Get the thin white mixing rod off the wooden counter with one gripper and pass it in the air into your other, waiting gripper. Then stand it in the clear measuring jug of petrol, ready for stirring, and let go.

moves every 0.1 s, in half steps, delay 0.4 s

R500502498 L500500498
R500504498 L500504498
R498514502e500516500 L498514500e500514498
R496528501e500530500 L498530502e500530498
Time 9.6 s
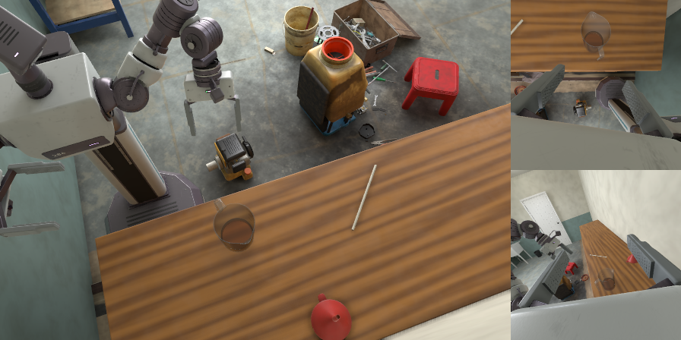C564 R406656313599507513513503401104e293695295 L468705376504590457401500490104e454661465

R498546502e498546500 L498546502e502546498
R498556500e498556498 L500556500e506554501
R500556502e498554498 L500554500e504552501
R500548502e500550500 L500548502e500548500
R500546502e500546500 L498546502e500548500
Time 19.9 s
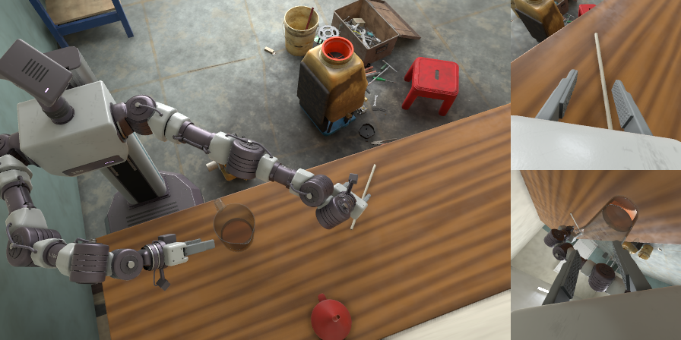C564 R461753317574557536434571523054e353731308 L574787370549566557576499435064e484745377

L491500505500496502500
hold
L496506501
L498514500
L498520500500498500500
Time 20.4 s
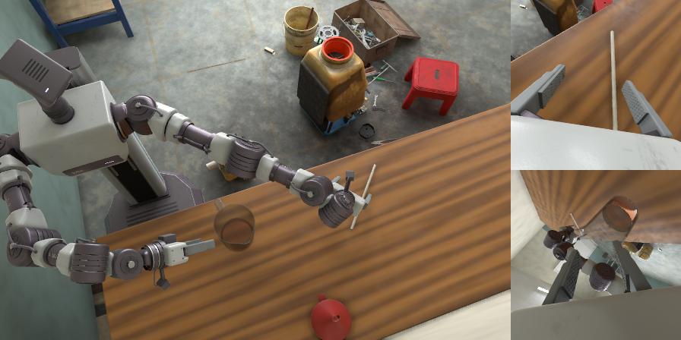C564 R461753317574557536434571523054e353731308 L570788372540570559583500444104e484745377

L498518500
L494512501
L493506503500498500490
L489502506498496500500
L485502508500492500490
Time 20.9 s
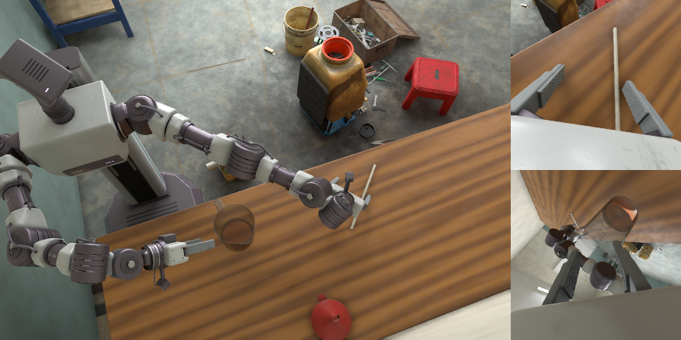C564 R461753317574557536434571523054e353731308 L570791372539571559584500445104e484747377

L480502509500490500483
L476504508502488500474
L472504508502488498500
L472504509505488497473
L474502512505488497500
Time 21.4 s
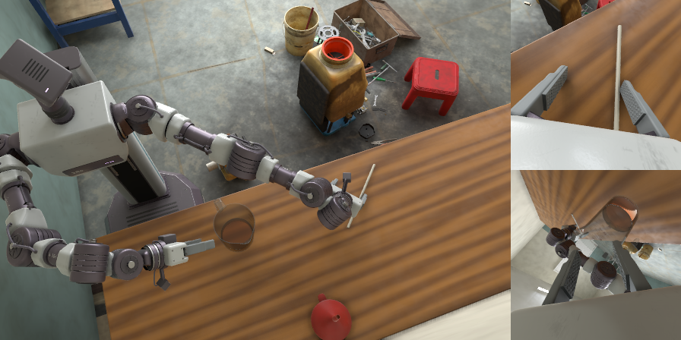C564 R461753317574557536434571523054e353731308 L568793373537571560585500448091e484748378

L476502512504490499478
L478502512504492499500
L484502511504496499500
L490500509
hold
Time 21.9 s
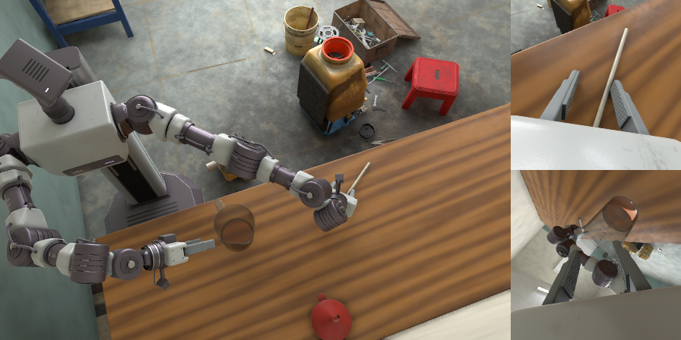C564 R461753317574557536434571523054e353731308 L563794375533568566590499456052e484750379

L495500503500498500500
L498500502500498500487
L498500502
hold
hold
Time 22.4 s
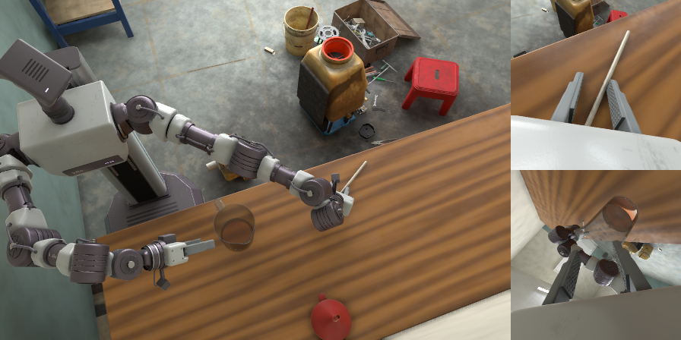C564 R461753317574557536434571523054e353731308 L560794377532566568591500458041e485752380

hold
hold
hold
hold
L494498499
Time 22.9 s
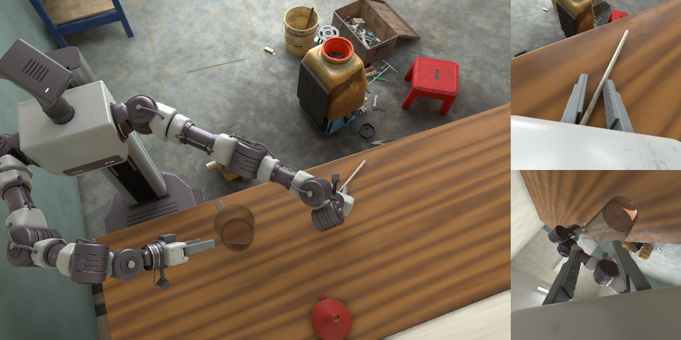C564 R461753317574557536434571523054e353731308 L560794377531566568591500459028e485752380

hold
hold
hold
hold
hold
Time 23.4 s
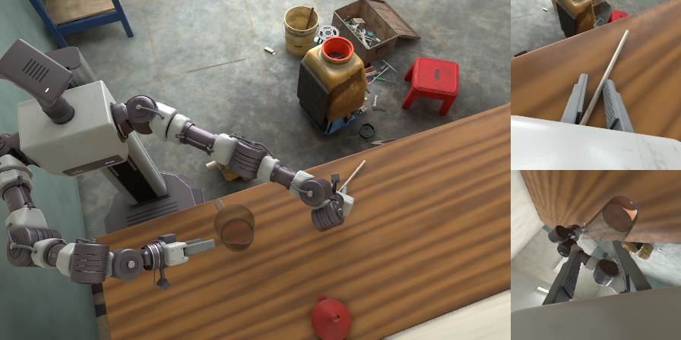C564 R461753317574557536434571523054e353731308 L560794377531566568591500459028e485752380

L502496500502510500500e502494502
L508496501502520498500e505492509
L514496502505530497500e506492513
L514500500505536497500e511504520
L512500500504532499500e505506519
L508502501502524500500e505510519
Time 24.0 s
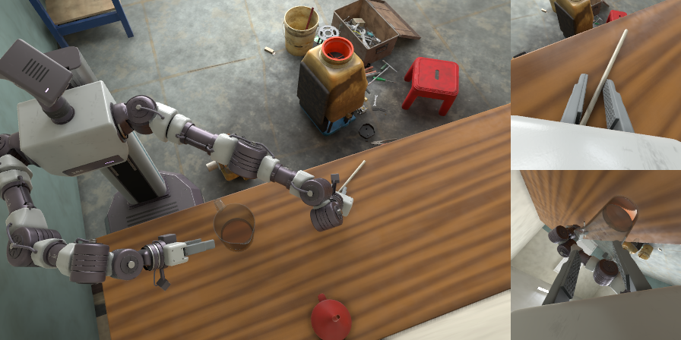C564 R461753317574557536434571523054e353731308 L561794376533566568590500456028e485752380

L504502503
L501504504500504500500
L501504504
hold
hold
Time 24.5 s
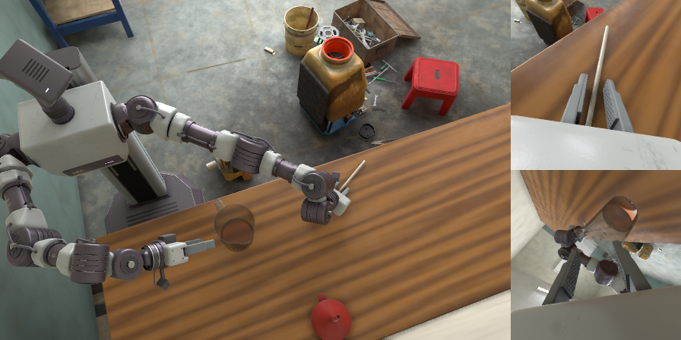C564 R461753317574557536434571523054e353731308 L564794377550563559577500436028e486752384

L499504504500500500473
R500500500
hold
hold
hold
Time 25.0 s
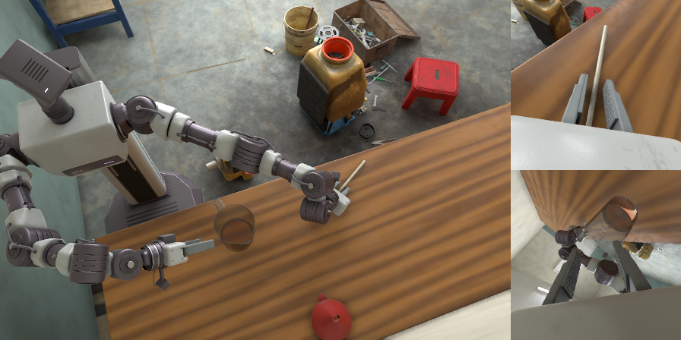C564 R460753317574557536434571523054e353731308 L564794377550563559576500435027e487753385

hold
hold
hold
hold
hold
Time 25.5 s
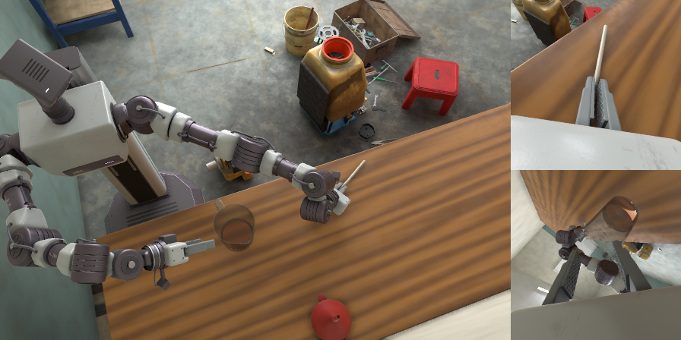C564 R461753317574557536434571523054e354731308 L564795377550563559576500435007e487753385

Re492494497
Re485482493
Re479470492
Re473466491
Re475464494
Re474464496
Re480460501
Re481460503
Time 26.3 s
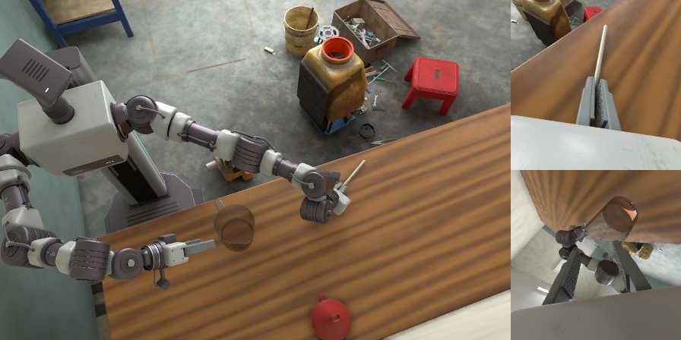C564 R461753317574557536434571523054e351729307 L564795377550563559576500435006e487753385

Re485460506
Re488460508
Re492458513
R507492507 L500492500
R518484515498500500500 L500482498500502500500
